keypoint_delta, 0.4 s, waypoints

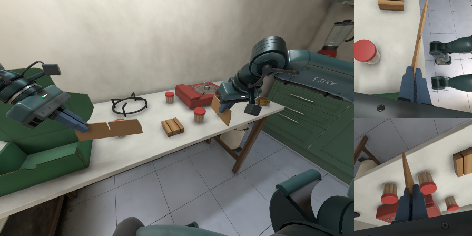R 171 226 373, -9 88 46, -98 0 -20, 2. L -270 220 263, 56 82 10, 19 0 -98, 2. Base. Head -19 36. Camera 373, 0 58 81, 100 0 0

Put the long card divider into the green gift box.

R500500500495500499504500501 L500500500499500505501500496 B530561570 E503500
